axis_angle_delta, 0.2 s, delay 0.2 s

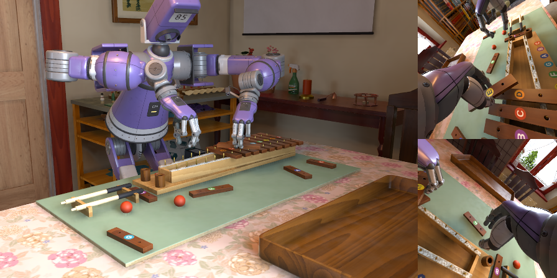R 563 -152 153, 0 0 -100, 96 26 0, 37, tips 15 21 125, 23 73 125, 6 72 125, -10 40 66. L 542 68 115, 0 0 -100, -67 74 0, 24, tips 15 -29 124, 24 -68 125, 7 -67 125, -10 -42 56. Base. Camera 1626 -759 448, -82 53 -23, 54 84 0

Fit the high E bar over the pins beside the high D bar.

right position: 0.0 0.0 0.0; gripper: 3.7; thumb: 0.0 0.0 -0.1; index: 0.0 0.0 0.0; middle: 0.0 0.0 0.0; ring: 0.0 0.1 -0.1
left position: -3.2 -3.5 0.6; rotation: 0.00 0.02 -1.00 17.5; gripper: 0.9; thumb: 0.1 -1.1 -0.3; index: -0.1 0.5 -0.1; middle: 0.0 0.5 -0.2; ring: 0.0 0.1 0.0
